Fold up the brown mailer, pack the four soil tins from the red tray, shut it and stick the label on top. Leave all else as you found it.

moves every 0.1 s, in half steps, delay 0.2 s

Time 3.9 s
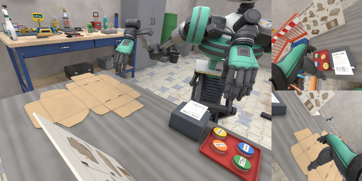C529 R492564423499600499468499405096t515488623i521606624m504606625r487607622l472604602e538562504 L578551356500600501532499595096t515512623i521394624m504394625r487393622l472396602e669516361

hold
B499498498
B495492492
B490483484
L496498506 B485475477
B482469472
B479465468
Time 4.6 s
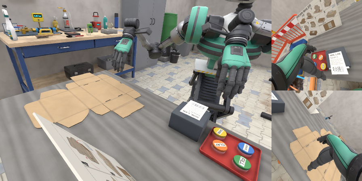C529 R488564431499600500465499406096t515488623i521606624m504606625r487607622l472604602e537562508 L572551360500600501535499594096t515512623i521394624m504394625r487393622l472396602e665516363

B478464465
R502498500 B478464465
B480467468
B483471473
B486477478
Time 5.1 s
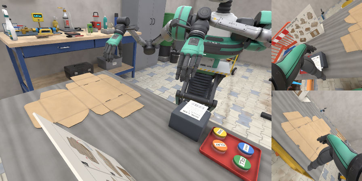C529 R472564466499600499454499411096t515488623i521606624m504606625r487607622l472604602e531562536 L547551386500600501546499589096t515512623i521394624m504394625r487393622l472396602e641516377

B491484485
B496492493
B500495497
B503489495
B506478491
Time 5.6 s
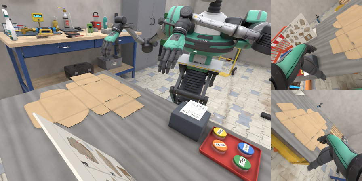C529 R466564484499600499449499414096t515488623i521606624m504606625r487607622l472604602e528562552 L536551400501600500551500586096t515512623i521394624m504394625r487393622l472396602e627516386

B509468487
B511459483
B513452480
B514446477
B515441475
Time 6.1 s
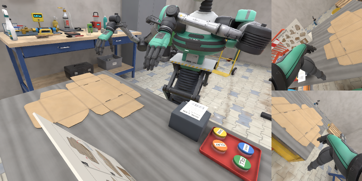C529 R451564494499600500445499416096t515488623i521606624m504606625r487607622l472604602e518562559 L518551407500600501555499584096t515512623i521394624m504394625r487393622l472396602e611516389

B516438474
B516436473
B516435473
B516436473
B516440475
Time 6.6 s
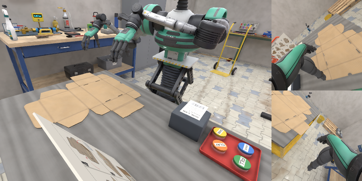C529 R421564519499600500438499422096t515488623i521606624m504606625r487607622l472604602e495562577 L480551426501600501562499578096t515512623i521394624m504394625r487393622l472396602e572516399

B515445476
B513450479
B511456482
B509464485
B507474489
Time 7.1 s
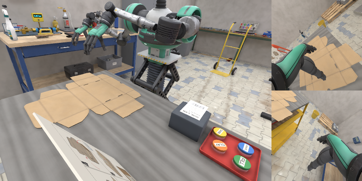C529 R396564544499600500431499427096t515488623i521606624m504606625r487607622l472604602e473562596 L446551447501600500569499573096t515512623i521394624m504394625r487393622l472396602e535516413

B505484493
hold
hold
hold
hold
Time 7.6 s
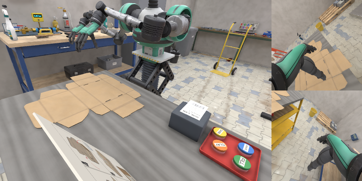C529 R387564553499600499429499429096t515488623i521606624m504606625r487607622l472604602e465562605 L435551455501600500571499571096t515512623i521394624m504394625r487393622l472396602e520516419

hold
hold
hold
hold
hold
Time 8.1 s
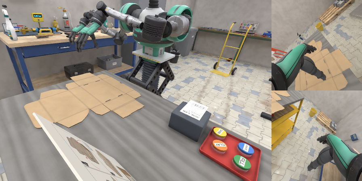C529 R388564553499600500429499429096t515488623i521606624m504606625r487607622l472604602e465562605 L435551455501600500571499571096t515512623i521394624m504394625r487393622l472396602e520516419

R500504500e498510494 L500506500e496526502
R500520500e496530486 L498522500e490580508
R498538500e496552480 L498540500e484624516
R500546498e494560478 L500548498e480638522
R500538498e492558480 L500540498e479626528
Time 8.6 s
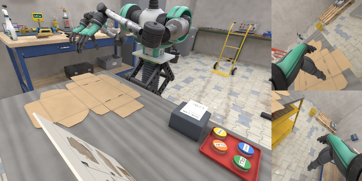C529 R388567553499600500429499429096t515488623i521606624m504606625r487607622l472604602e465564603 L436554455500600501571499571096t515512623i521394624m504394625r487393622l472396602e519523420

R502524500e492542484 L502524500e481604534
Re494520488 L502504502e487566534
R502496502 Le496528522
hold
L502502500
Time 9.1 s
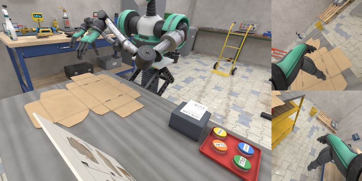C529 R388574553499600500429499429096t515488623i521606624m504606625r487607622l472604602e464577599 L435561454500600501571499571096t515512623i521394624m504394625r487393622l472396602e515552427

hold
hold
Li499500500m500513500r500505501
Li497500500m500539491r500528499l501515506
Li495500500m501556468r501560477l505546502
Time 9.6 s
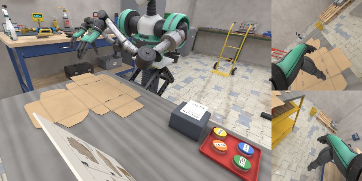C529 R388574553499600500429499429096t515488623i521606624m504606625r487607622l472604602e464576599 L436561454500600501571499571096t515512623i521394624m504394625r487393622l472396602e515552428

Li495500500m502544454r502557452l507562477
Lm502521461r505531449l506545454
Lm501505481l504516459
R500500500 Lm500501494l501501482
hold
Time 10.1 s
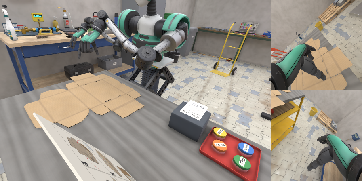C529 R388574553499600500429499429096t515488623i521606624m504606625r487607622l472604602e464576599 L436561454500600501571499571072t515512623i515395624m506456577r490460572l478463572e515552428

Lr500500499l501500498
Ri498500500m500487500r500495501
Ri496500500m500461491r500472499l501485506
Ri495500500m501444468r501440477l505454502 Ll500500499
Rm502456454r502443452l507438477
Ri498500500m502479461r505469449l506455454
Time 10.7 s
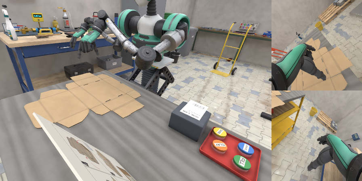C529 R388574553499600500429499429094t515488623i519605624m504588624r487596623l472600604e464576599 L436561454500600501571499571072t515512623i515395624m506457575r490460566l479462561e515552428

Rm501495481r502494470l504484459 Ll500499499
Rm500499494r500500493
Rr500500498l501500497
Rm500500499r500500498l501500498
hold
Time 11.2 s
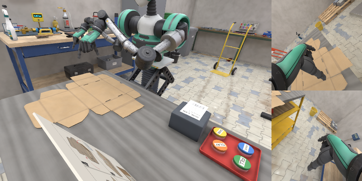C529 R388574553499600500429499429072t515488623i515605624m506544575r490540569l478539562e464576599 L436561454500600501571499571072t515512623i515395624m506457575r490460566l479461560e515552428

hold
Rr500500499
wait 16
R519506456500488500500t500503501i500497501 L514510498t500497501i500509502e512500486
R540514413500476500500t500509502i500492502 L528522497498500502500t500491502i500514502e527498473
R552518385502468500500t500511501i500489501 L536532495t500489501i500516497e535498465
R555518381502466500500i500493500 L540534493498500502500t500488500i500512492e539498465
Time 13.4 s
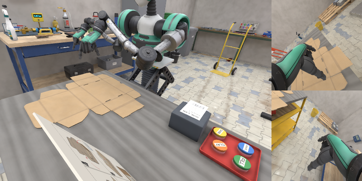C529 R390575547499600500433499426069t515489624i515604624m506544574r490540566l479539560e464576598 L437562454500600500571500571067t515511624i515400625m506457575r490460566l479461560e516552427

R553518379500466500500i500496500 L542538493t500491497i500508490e541508471
R553518379498466500500 L542538495498500502500t500491492i500503492
R555520379498466498500t500507501i500491501m500500499r500500499l500500499 L542538495t500492490i500503493
R555520379500466498500t500502500i500498500m501500500r499500500 L542538493498500502500t499497494
R555518379500466500500t500507500i500495500m500500499 L542538493t500496493i500501499
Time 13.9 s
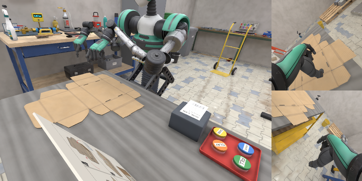C529 R404580517499600501458501409054t515500624i515593626m506544574r490540566l479539560e457575596 L448572453498600498571503571040t516492620i515418614m506457575r490460566l479461560e526554419

R555518379498468500500t500499499i500503499m500500501e439494445 L542538493498498500500t500495499i501505499m500500499r500500499l500500499
R553520379498468500500t500498500e446506425 L542538493498498502500t500499497i500500499l501500500
R553520377498466500500e454514407 L542538495498500502500t500498500i500502499
R555518377498466500500r501500500e466520395 L544538495498500502500t500494499i500505499m500500498r500499498l500500498
R557518377498466498500e478522388 L544538493t500500497i500499500m500500501r500500501l500500501
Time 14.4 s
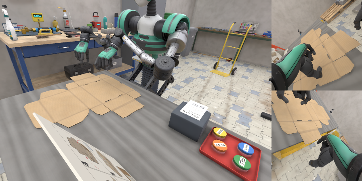C529 R418585486499600502486502401050t515503624i515591625m506544574r490540566l479539559e441573584 L459582451496600496570505571033t515487612i515421610m506457574r490460566l479461559e537560415

R555518377500466500500e486518382 L542538493498500502500r500500501l500500501
R555518377500466500500 L542536493496500502500
R555518377498466500500 L542536495
R555520379498466500500 L540536495498500500500i500499500
R555518379498466500500 L534532495498500502500
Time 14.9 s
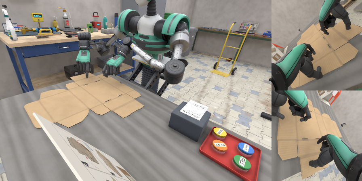C529 R432590455500600503517503401051t515502625i515591625m506544575r491540566l479539559e435577554 L470591449494600494570508571033t515486609i515420610m506457575r490460566l479461560e551563413

R552516383498468500500 L532528495
R546514399498472500500 L528524495e532496495
R536512421498478500500 L524520497e526494495
R521506454498486500500e507480458 L512512498
R508502482e498488486
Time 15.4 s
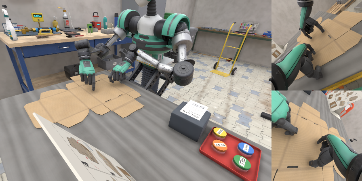C529 R444595426499600503543503410051t515502625i515591625m506544575r491540566l479539559e439573526 L478599448493600493570510571033t515486609i515420610m506457575r490460566l479461560e562564412

R500500498 L500500502498500500500
hold
hold
R498510506 L494502506502500500500
R496518512 L488504512
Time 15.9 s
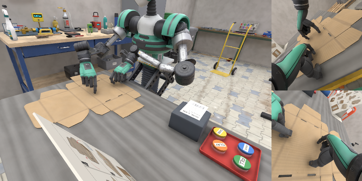C529 R446596422499600502546502411051t515502625i515592625m506544575r491540566l479539559e439571521 L479600448493599492570510571033t515486609i515420610m506457575r490460566l479461560e563563412

R494528518502502500500 L484508516502500498500
R494534518i500498501 L484508512
R494534514i500495502 L484508502t501501501
Ri501493502 L484506492
Rt502497500i502491502 L484506486498500502500t503502502
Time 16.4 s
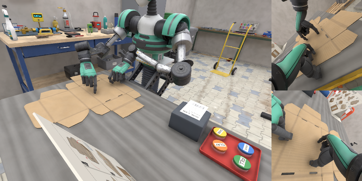C529 R446596424499600500546501411051t514504624i514597624m506544575r491540566l479539559e439572523 L476601450494600493570509571032t514485608i515420610m506457575r490460566l479461560e560565413

Rt502496500i502490502 L484504484496500504500
Rt502500500i502492502m500500499 L488498486482500516500
Rt502505500i502489502m500500497r499501498l500501499 L492492490469500529500t502501502
Rt502510500i502484502r500500497l501500497 L494488494461500539500e508504502
Rt502514500i502479502m500500497r500500497l501500497 L492484494461500539500t502498501e502504502
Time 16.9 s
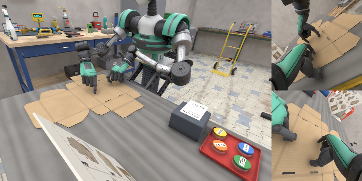C529 R446596425499600500546501411050t514505624i514598625m506544574r490540566l479539559e439572524 L474599449487598486569519570036t515489610i515420610m506457575r490460566l479461560e559565413

Rt502515500i502477502m500500497r500500497l501500497 L492482492467500533500t502496500e500504502
Rm500500497r500500497 L490482490475500525500e498502502
Rm500500497r500500497l500500498 L486478488486498516500t501493497
Rt504510500i503483501m500500497r500500497l500500498 L484476486t500492497
Rt504507500i503485501m500500497l500501498 L484476484t500491496
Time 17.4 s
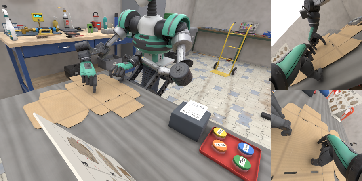C529 R445596425499600500546500411042t512512624i513594625m506544569r490540561l479539555e439573524 L473594448462584462560554559039t517492612i515420610m506457575r490460566l479461560e560566414

Rt505503501i503487501m500500497r500501498l500501498 L486476484498500502500
Rt505499501i503491501m500500497 L488478482t498495497
Rt504496501i503494501m500501498r499501498l500501499 L494486492t498501500
Rt504494501i503496501r499501499 L506494506504500494500t499503501
Rt504493500i502498500m500500501r499502500l500501501 L518504520510500488500t499503502
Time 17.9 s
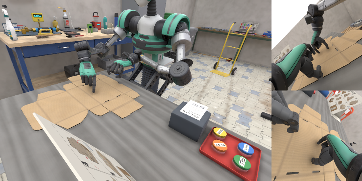C529 R445596424499600499545500411038t511514624i512591625m506544564r491541558l479540552e439572524 L471589445461583460559556559030t516483608i515420610m506457575r490460566l479461560e559564413

Rt504492500i502499500m500500503r500501502l500500502 L522522522518500484500
Rt504491500i502500500m500499504r500500503l501499503 L518534518520500480500e506506504
Rt505490501i503499501m500499504r500499503 L512542510518500480500e506504504
Rt504490501m500500504r500499503l501499502 L504542504514500486500e506506504
Ri503500501m500500503r500499503l500499502 L500528498508500492500
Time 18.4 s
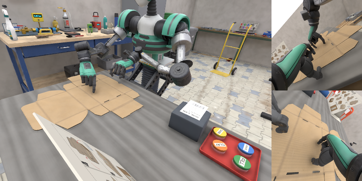C529 R445596425499600499545500411039t511513624i512591625m506544567r490542560l479540554e439572524 L476593450472591471565541565033t515486610i515420610m506457575r490460566l479461560e559566414

Rt503492500m500500502l500499502 L498510498
Rm500500502r500500502l500500502
hold
Rr500500501
Rm500500501r500500501
L498502496
L496502494
hold
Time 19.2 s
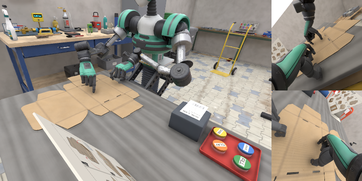C529 R445596425499600499545500411043t513509624i512591625m506544572r490541564l478540558e439573524 L476598451476594475566534566033t515486610i515420610m506457575r490460566l479461560e560567414

hold
Rl500500501
hold
R500536504 L494506496506498494500
R496536502508496500500 L486512490516496484500
R490536498 L478516486524496477500
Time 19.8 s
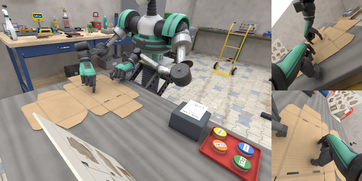C529 R445596425499600499545500411043t513509624i512591625m506544573r490541565l478540559e439573524 L476598451476594475566534566033t515486610i515420610m506457575r490460566l479461560e560567414

R488536494508496500500 L476518484527496475500
R488536494t500495500 L478516482520498480500
R490536498508498502500 L480512482
Ri500502500 L480510480t502501501e496492496
L480508478e498490494
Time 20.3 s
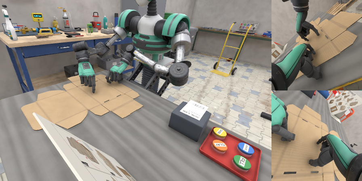C529 R444596423500600499548499412046t517505625i516589626m506544573r490541565l478540559e439572522 L473601449494600493568510572033t514486609i515420610m506457575r490460566l479461560e557567414

L484504480490500510500
L486498482473498525500
L490492486461498535500
R496536502 L492488490457500539500t501496500
L492484490461500535500t500495499e504502500
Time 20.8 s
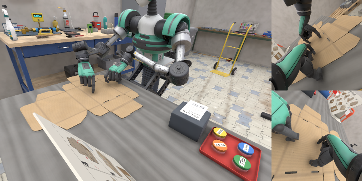C529 R443596423500600499548499412047t515505625i514591625m506544573r490541565l478540559e439571522 L470599447484597483567523571037t516490610i515420610m506457575r490460566l479461560e557565414

L492484490469500529500t500494498e500498498
L490480486480500522500t500493498
L488478486t500492497
L484476482t500491497
L482478480
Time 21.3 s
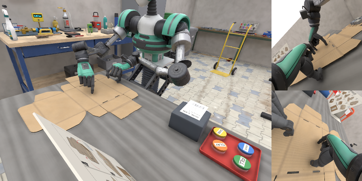C529 R443596423499600499548500412048t512505624i512594625m506544573r490541565l478540559e439571522 L470594446463584461558554561038t517491611i515420610m506457575r490460566l479461560e558566414

Rt504498500 L484480482t499492497
Rt505500500i503494501l501500499 L486482486
Rm500500499r500500499 L494488494500498500500
Rt504501501m500500498r500500498l501500498 L508496508504498496500t499495499
L520508518512500488500t498497500
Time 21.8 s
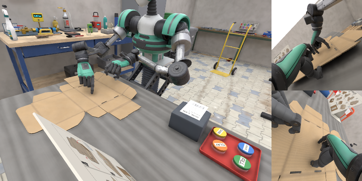C529 R443596423499600499547500412050t511504624i511596624m506544573r490541564l479540558e439571522 L468589444463584460558555561033t517486608i515420610m506457575r490460566l479461560e557565413

Rt504501501l500500499 L522526522520500482500t499503502e502508504
Rt504500500i504495501 L516538516520500480500t499505502
L508544508516500482500
Rm500500501r500500501l500500501 L502536502512500488500
Rt504499501 L500520500
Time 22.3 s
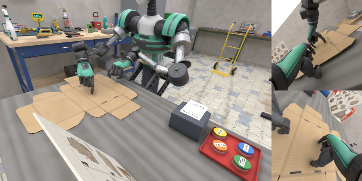C529 R443596423499600500548500412051t511504624i512596624m506544571r490540563l479540557e439571522 L472594449474592471563539567032t515485609i515420610m506457575r490460566l479461560e557567415

Ri503496502 L500506498
Rm500500501r500500501
hold
R502524506 L496502496
R500508506t504503500i504492501 L492502492
R494500498t504505500i504489501m500500497r500501498l500500498 L488502490500498500500
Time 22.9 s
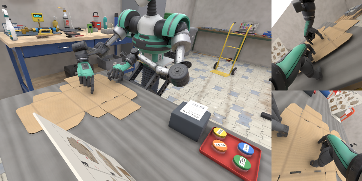C529 R443596423499600500548500412050t511504624i512596625m506544572r490540564l478540558e439571522 L473598449477594475564534568033t515486609i515420610m506457575r490460566l479461560e558568415

R484502484504496500500t501510500i503484501r500500497 L488502490
R482512482t500495500i501498501m500500503r500500502l500500502 L490504492500498500500
R488530490i500504500r500499503l500500502 L490504492
R492536498i499508500r500500502 L484506486
R494538500i498509499r500500501l501500501 L476506478
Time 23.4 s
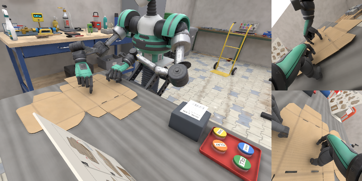C529 R441596420500600501549501413039t515510625i516585626m506543571r490540563l478540557e439569519 L471598447477594474564534569033t515486609i515420610m506457575r490460566l479461560e558568415

Ri498510499r500500501 L475500469502498500500t501501500e492488492
Ri498511499 L477488470502496498500
Ri497512499 L479474468504488498500t501500500
Ri497513499 L481460468506478496500
Ri497514499 L477456462504466498500
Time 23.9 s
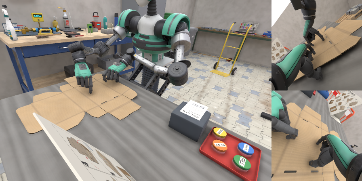C529 R440596420501600498550498413048t515502624i516586625m506544574r490540566l479539559e439569519 L466597443478594475563534570035t515488609i515420610m506457575r490460566l479461560e556566414

Ri498513498 L473458453496456502500t500498499
Rt500498500i499510498 L467466457490458506500t500497499e445534545
L473480461488464506500e470576577
Rt501499500i501502500 L479496466488470504500t501497499e482574578
Ri501500500 L481502464488474504500t502497499e483548562
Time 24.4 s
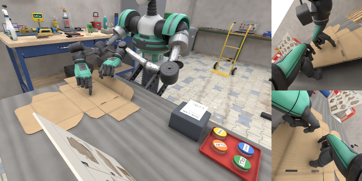C529 R440596420499600500550500413054t514502624i513598624m506544574r490540566l479539559e439569518 L461588434486594469540535585035t515488610i515420610m506457575r490460566l479461560e545568419

Rt502498500i502498501 L473508461486482504500e487528542
Rt502497500i502497501 L471518461484490504500t501497499e493522532
Ri502495501 L479516474488496504500e500512518
Ri502494501 L492508488e502506508
Ri502493501 L508496508504502500500e508510510
